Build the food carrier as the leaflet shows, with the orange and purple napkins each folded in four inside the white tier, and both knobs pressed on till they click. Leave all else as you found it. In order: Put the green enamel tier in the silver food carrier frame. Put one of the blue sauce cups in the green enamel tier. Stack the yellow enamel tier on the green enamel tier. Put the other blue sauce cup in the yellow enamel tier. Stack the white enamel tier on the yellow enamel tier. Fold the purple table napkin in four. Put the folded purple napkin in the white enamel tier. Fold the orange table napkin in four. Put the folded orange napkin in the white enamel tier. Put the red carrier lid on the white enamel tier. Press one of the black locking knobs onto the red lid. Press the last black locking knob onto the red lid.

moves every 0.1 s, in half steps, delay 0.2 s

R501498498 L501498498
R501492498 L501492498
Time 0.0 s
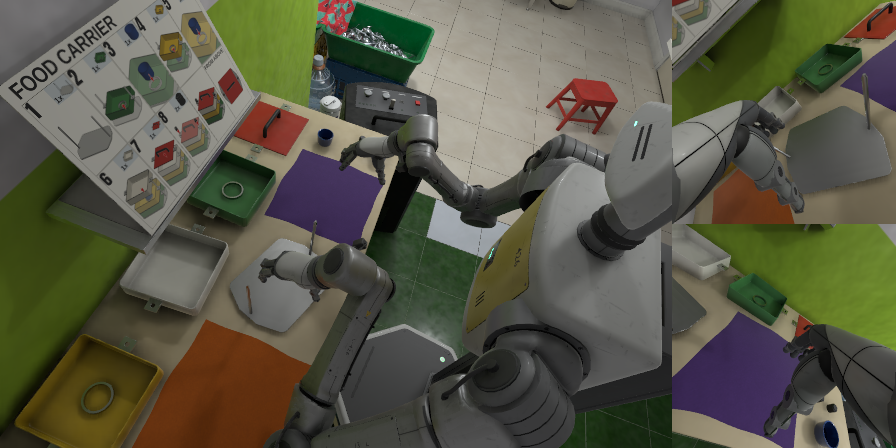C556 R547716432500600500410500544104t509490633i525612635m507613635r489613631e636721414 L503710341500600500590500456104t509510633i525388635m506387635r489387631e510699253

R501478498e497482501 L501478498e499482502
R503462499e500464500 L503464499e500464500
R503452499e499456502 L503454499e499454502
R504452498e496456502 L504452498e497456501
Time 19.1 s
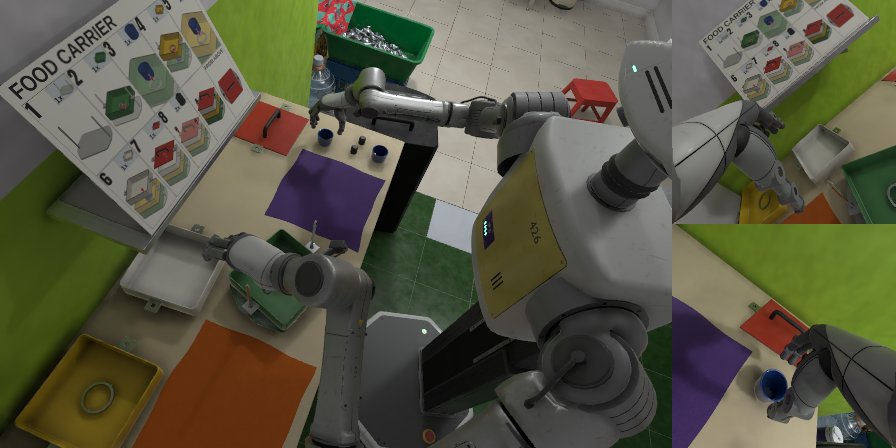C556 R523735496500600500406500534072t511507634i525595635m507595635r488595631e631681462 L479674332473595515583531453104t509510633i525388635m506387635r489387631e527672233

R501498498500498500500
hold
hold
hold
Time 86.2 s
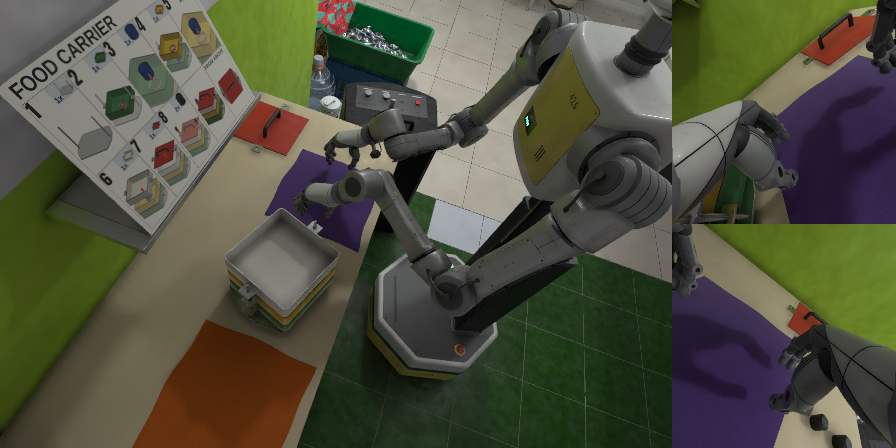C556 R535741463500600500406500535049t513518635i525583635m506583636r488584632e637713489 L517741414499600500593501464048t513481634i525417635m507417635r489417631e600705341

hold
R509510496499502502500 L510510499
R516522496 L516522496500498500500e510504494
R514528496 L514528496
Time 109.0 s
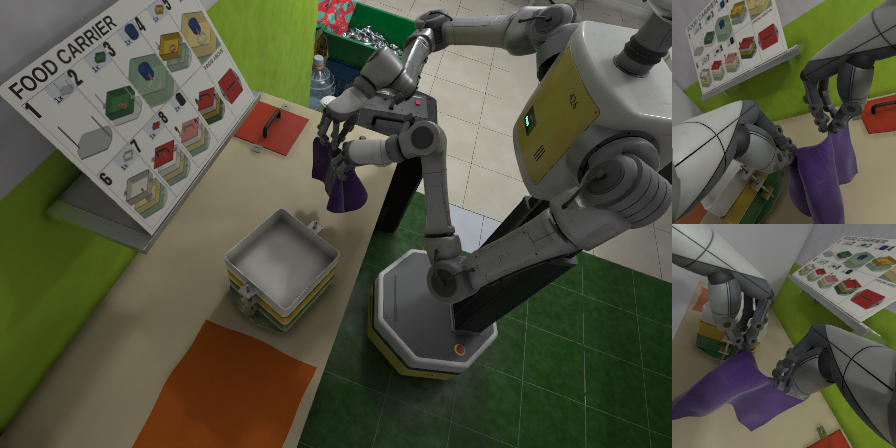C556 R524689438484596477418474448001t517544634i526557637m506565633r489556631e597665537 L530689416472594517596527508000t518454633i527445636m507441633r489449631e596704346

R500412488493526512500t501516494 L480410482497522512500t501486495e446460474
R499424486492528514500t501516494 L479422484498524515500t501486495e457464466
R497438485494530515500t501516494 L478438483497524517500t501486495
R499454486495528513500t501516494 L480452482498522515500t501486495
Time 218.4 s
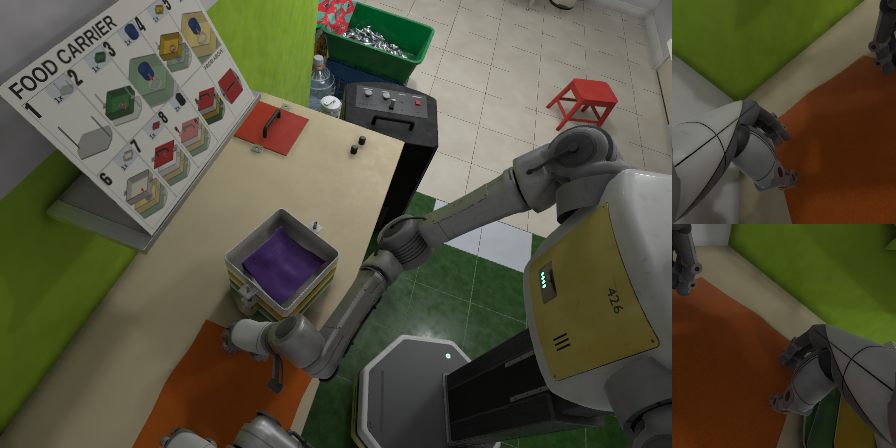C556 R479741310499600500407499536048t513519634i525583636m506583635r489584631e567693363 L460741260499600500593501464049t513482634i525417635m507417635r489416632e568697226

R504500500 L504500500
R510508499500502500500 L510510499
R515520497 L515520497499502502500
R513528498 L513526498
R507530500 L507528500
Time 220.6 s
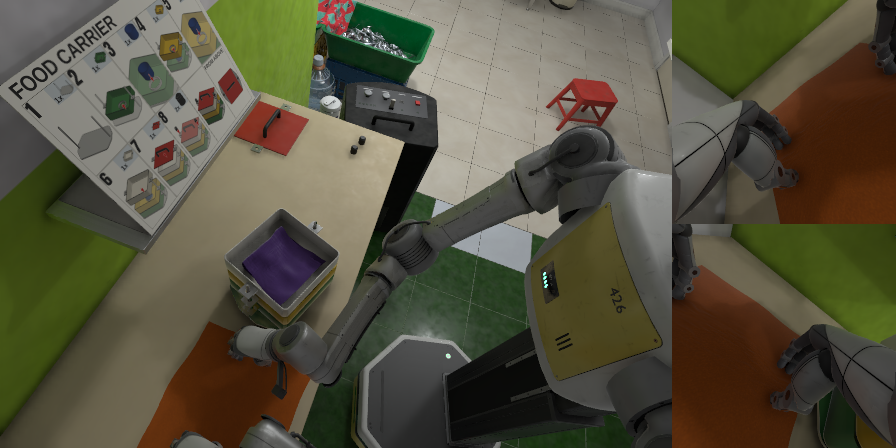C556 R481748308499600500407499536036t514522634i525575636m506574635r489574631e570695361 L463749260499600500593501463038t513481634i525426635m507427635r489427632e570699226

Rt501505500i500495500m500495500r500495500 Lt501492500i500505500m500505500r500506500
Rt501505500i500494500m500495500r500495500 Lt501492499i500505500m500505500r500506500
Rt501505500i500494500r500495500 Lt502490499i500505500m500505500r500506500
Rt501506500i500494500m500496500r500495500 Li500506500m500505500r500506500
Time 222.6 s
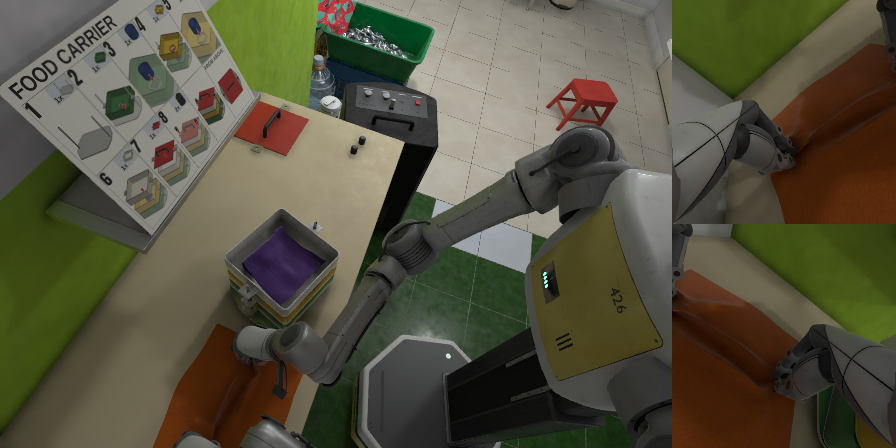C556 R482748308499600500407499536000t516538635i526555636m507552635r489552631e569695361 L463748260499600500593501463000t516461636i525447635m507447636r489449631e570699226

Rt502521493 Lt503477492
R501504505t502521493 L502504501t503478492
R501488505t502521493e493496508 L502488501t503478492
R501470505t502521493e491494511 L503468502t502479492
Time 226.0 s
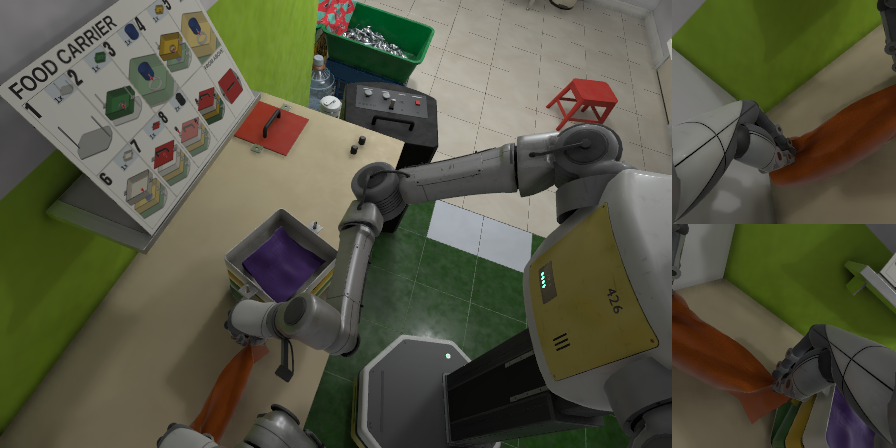C556 R481706309494600501406494534000t516539635i525554635m507554636r489552631e545666381 L463706260494600502594507467000t517456635i525448635m507446637r489449631e563692219

R499396502503496506500t502521493e477454500 L506396501500496507500t502481493
R501398505502496508500t502521493e477454503 L510398503500496507500t502481493
R506398510502494508500t502521493e481452510 L515396506500496507500t502481493
R519410527503492511500t502521493e490462529 L530410524503494511500t502481493
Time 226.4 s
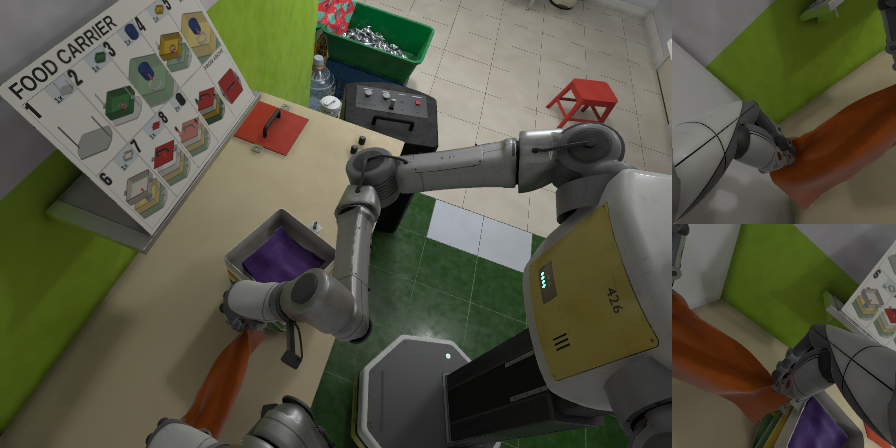C556 R480683309489599502405489530000t516539635i525554635m507554636r489552631e540656382 L464683259488599502595512470000t517456635i525448635m507446636r489449631e557686219

R534430549504490516500t502521493e504478558 L550430545504490516500t502481493
R545454570504488521500t502521492e519494580 L567454564504488521500t502481493
R551476580504488521500t502521492e532504592 L574474575504488521500t502481492
R554488582505488519500t502521492e542508596 L576486576505486519500t502481492
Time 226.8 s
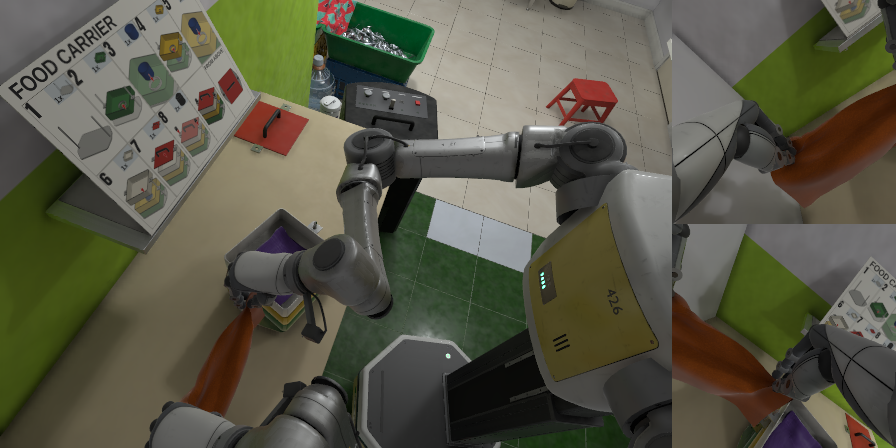C556 R484665317478597504405477523000t516539635i525554635m507554636r489552631e541651394 L472665266477597504594523476000t517456635i525448635m507446636r489449631e555687223

R554492579505488519500t502521493e550506598 L577492574505486519500t502481493
R550494573505488519500t502521493e555506594 L573492570503488518500t502481493
R544496564504490516500t502521493e553502584 L564494562503490518500t502481493
R536496550504492514500t502521493e545498565 L549496547502494513500t502481493
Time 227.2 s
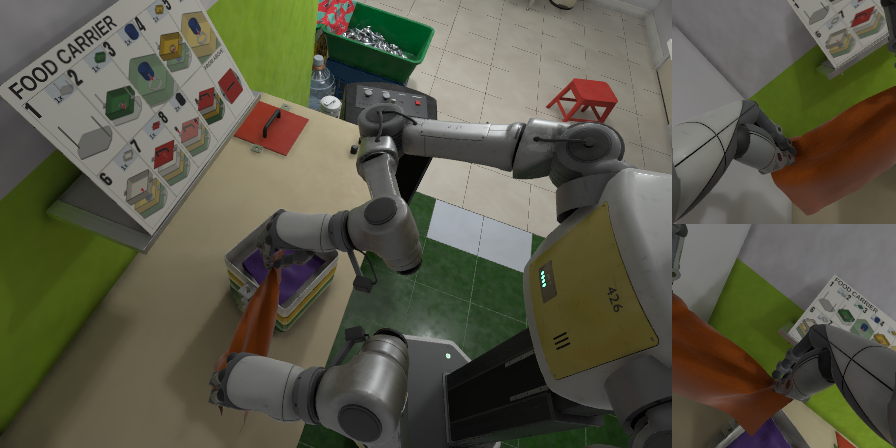C556 R495661334462592504409462514000t516539635i525554635m507554636r489552631e551652415 L487662282462592504591539487000t517456635i525449635m507446636r489449631e561694234

R523496532502494508500t502521493 L533498531502496508500t502481493
R514498515502498504500t502521493 L520500518t502481493
Rt502521492 Lt502481493
Rt502521492 Lt502481493
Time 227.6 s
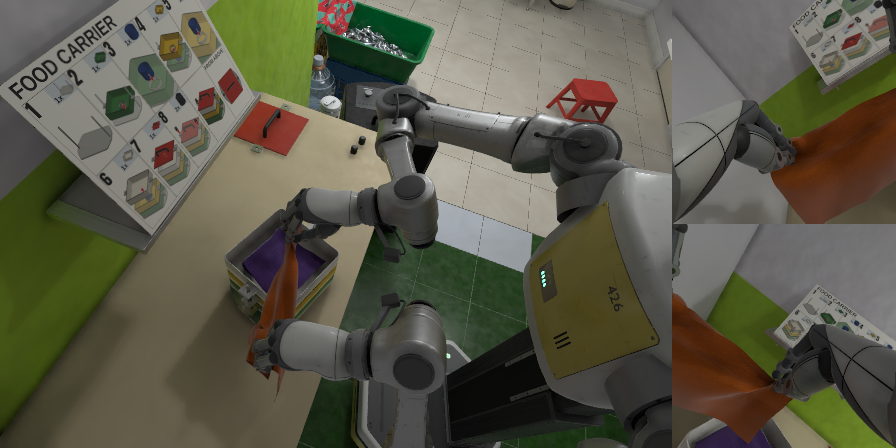C556 R501661344453588503412453508000t517539635i525554635m507554636r489552631e559652425 L496660291453588504588547492000t517456635i525449635m507446636r489449631e564697240

Rt502521492 L502498497t502481493
R503498499t502521493 Lt502481493
Rt502521493 Lt502481493
Rt502521493 Lt502481493
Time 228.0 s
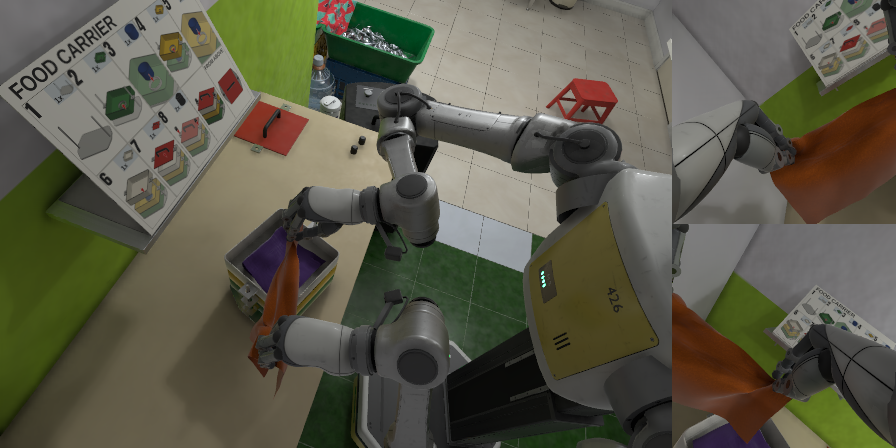C556 R501661344453588504412453508000t517539635i525554635m507554636r489552631e559652425 L497660291453588504588547492000t517456635i525448635m507446636r489449631e564697240

R502498497t502521493 L502500497t502481493
Rt502521492 Lt502481493
Rt502521492 L502500497t502481493
Rt502521492 Lt502481493
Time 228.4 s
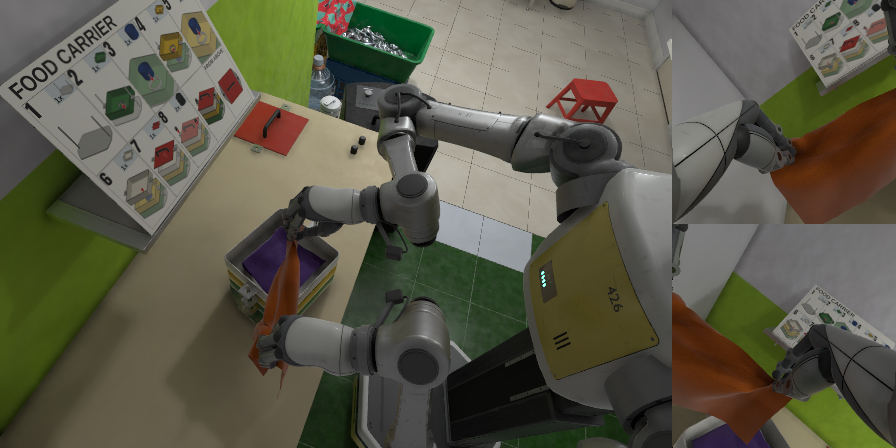C556 R501661344453588504412453508000t517539635i525554635m507554636r489552631e558652425 L497661291453588504588547492000t517456635i525448635m507446636r489449631e564697240

Rt502521493 Lt502481493
Rt502521493 Lt502481493
Rt502521493 Lt502481493 B500497500
Rt502521493 Lt502481493 B499490500
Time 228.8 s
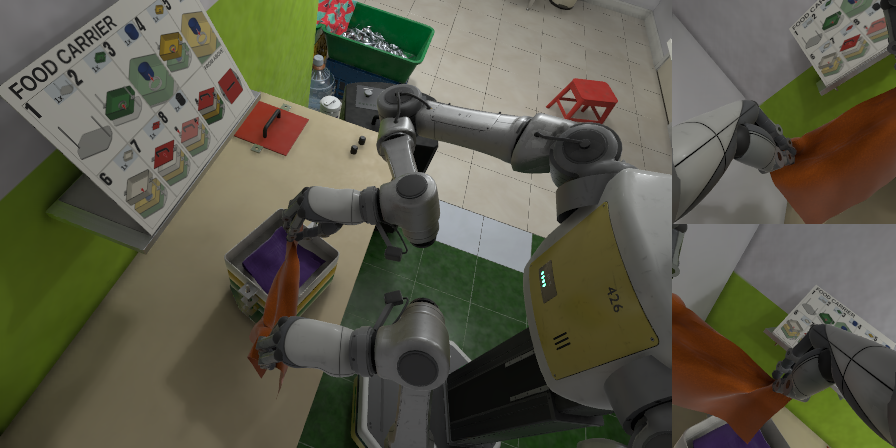C556 R501661344453588504412453508000t517539635i525554635m507554636r489552631e558652425 L497661291453588504588547492000t517456635i525448635m507446636r489449631e564698239

Rt502521492 Lt502481493 B498481501
Rt502521492 Lt502481493 B496472501
Rt502521492 Lt502481493 B495464501
Rt502521493 Lt502481493 B495456501
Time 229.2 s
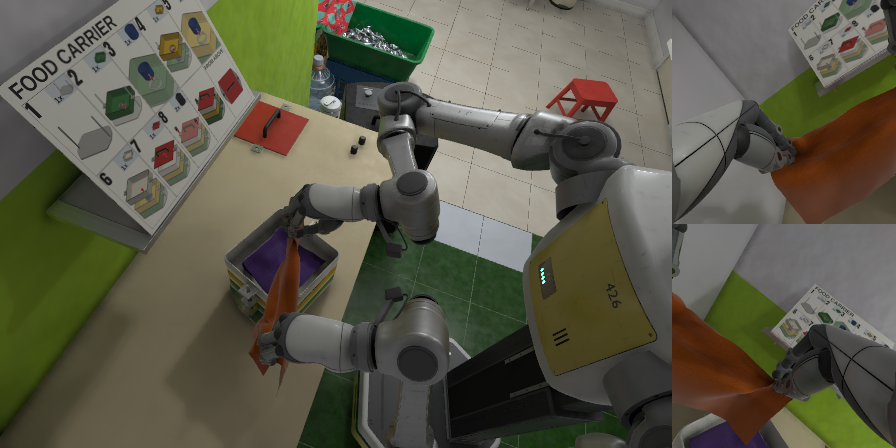C556 R502661349453588504412453507000t517539635i525554635m507554636r489552631e560652432 L497661295453588505588547493000t517456635i525448635m507446636r489449631e566697247

Rt502521493 Lt502481493 B494450501
Rt502521493 Lt502481493 B493444501
Rt502521493 Lt502481493 B493439501
Rt502521492 Lt502481493 B493436501
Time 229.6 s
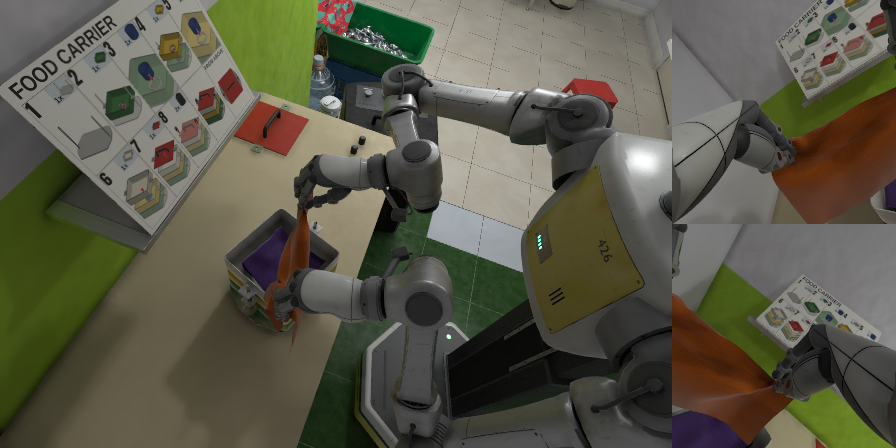C556 R506661369453588504412453507000t517539635i525554635m507554636r489552631e564652453 L502661316453588504588547493000t517456635i525448635m507446636r489449631e570698268

Rt502521492 Lt502481493 B492435501
Rt502521492 Lt502481493 B492433502
Rt502521493 Lt502481493 B492434502
Rt502521493 Lt502481493 B492435501
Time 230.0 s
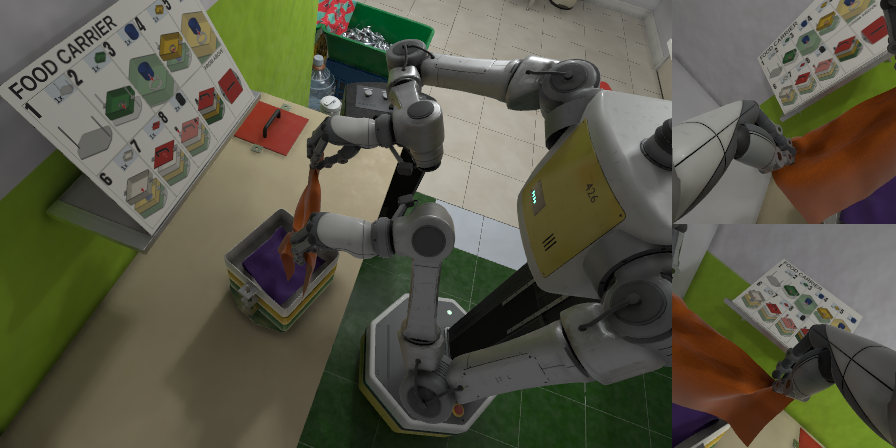C556 R512661397453588504412453507000t517539635i525554635m507554636r489552631e569652481 L507661344453588504588547493000t517456635i525448635m507446636r489449631e576698296

Rt502521493 Lt502481493 B493438501
Rt502521493 Lt502481493 B494442501
Rt502521492 Lt502481493 B494447501
Rt502521492 Lt502481493 B494454501
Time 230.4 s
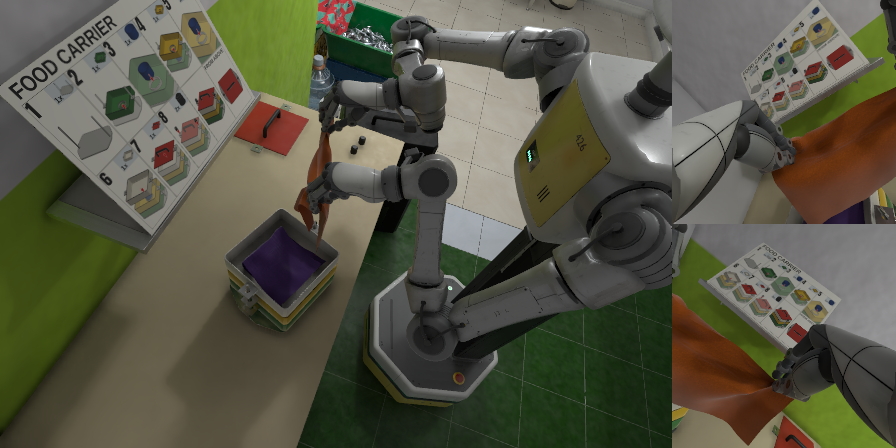C556 R517661425453588503412453507000t517539635i525554635m507554636r489552631e574652509 L513661371453588503588547493000t517456635i525448635m507446636r489449631e581697323

Rt502521492 Lt502481493 B495461501
Rt502521493 Lt502481493 B496469501
Rt502521493 Lt502481493 B497477501
Rt502521493 Lt502481493 B499487500
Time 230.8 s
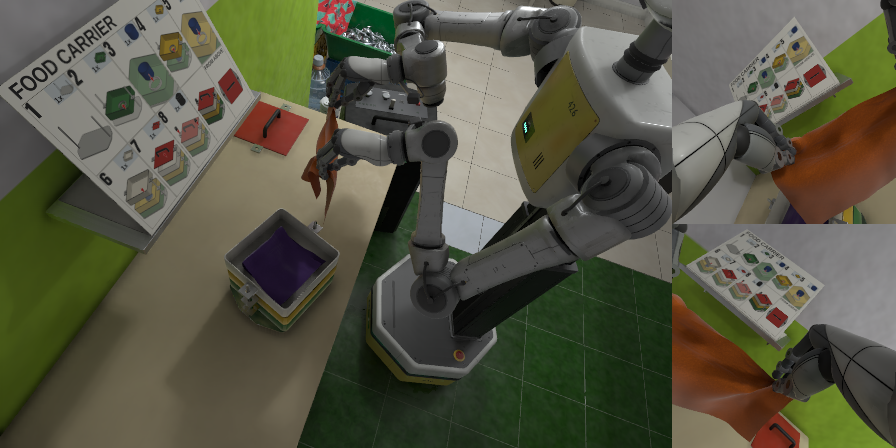C556 R520661444453588503412453506000t517539635i525554635m507554636r489552631e576652525 L517661390453588503588547494000t517456635i525448635m507446636r489449631e585698340

Rt502521493 Lt502481493 B500495500
Rt502521492 Lt502481493
Rt502521492 Lt502481493
R504498500t502521492 Lt502481493
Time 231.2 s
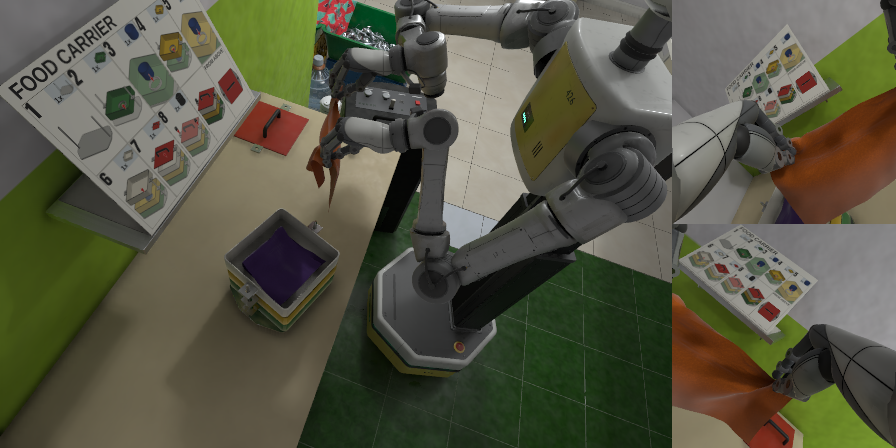C556 R521661448453588503412453506000t517539635i525554635m507554636r489552631e577652529 L517661395453588503588547494000t517456635i525448635m507446636r489449631e586698344

Rt502521493 Lt502481493
Rt502521493 Lt502481493
Rt502521493 Lt502481493
Rt502521493 Lt502481493
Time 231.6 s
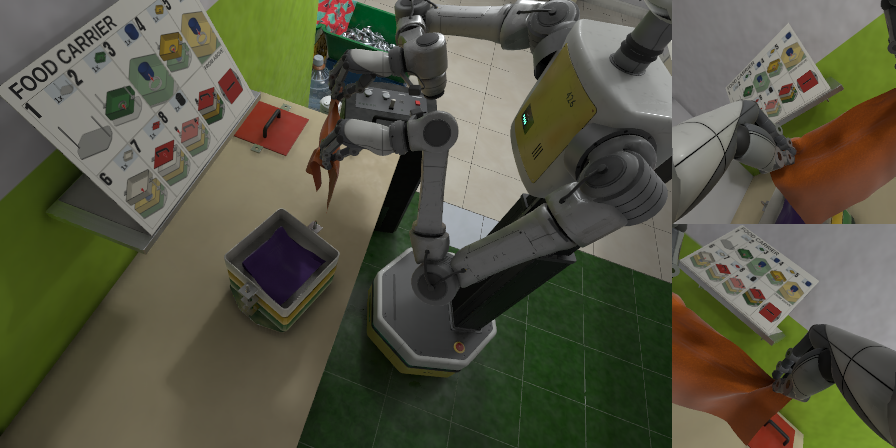C556 R521661448453588503412453506000t517539635i525554635m507554636r489552631e577652529 L518661395453588503588547494000t517456635i525448635m507446636r489449631e586697344

Rt502521492 Lt502481493
Rt502521492 Lt502481493
Rt502521492 Lt502481493
R503502502t502521493 L500502504500502500500t502481493
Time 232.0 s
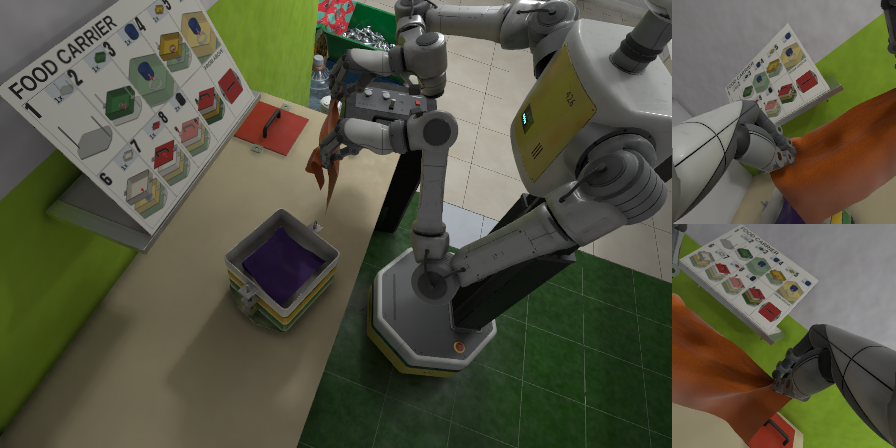C556 R521661448453588503412453506000t517539635i525554635m507554636r489552631e577652529 L517661395453588503588547494000t517456635i525448635m507446636r489449631e586697344

R501518514500506500500t502521493 L486518520498508499500t502481493
R498534527499510497500t502521493 L474534538499516497500t502481493
R496548535499514495500t502521493 L464546551499522497500t502481493
R498554540498516496500t502521492e528522516 L457552558499524497500t502481493
